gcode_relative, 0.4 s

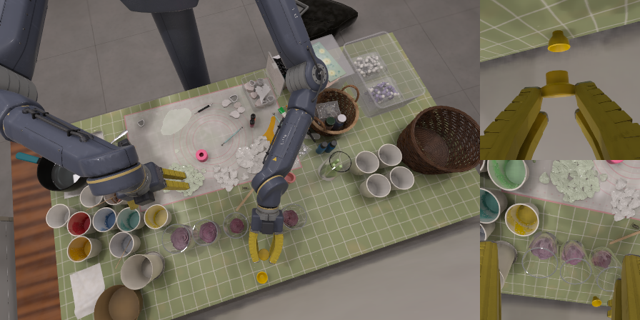R 675 0 282, 0 0 -100, -30 95 0, 110. L 868 273 112, 85 -10 -51, 12 99 -1, 29. Camera 795 225 931, -29 -1 -96, 5 100 -3

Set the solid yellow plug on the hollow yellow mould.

T1 G91 G1 X-0.1 Y0.1 Z0.0 A0.0 B0.0 C0.0 S110.2
T2 G91 G1 X45.6 Y-4.4 Z-16.2 A0.4 B0.3 C0.0 S23.1
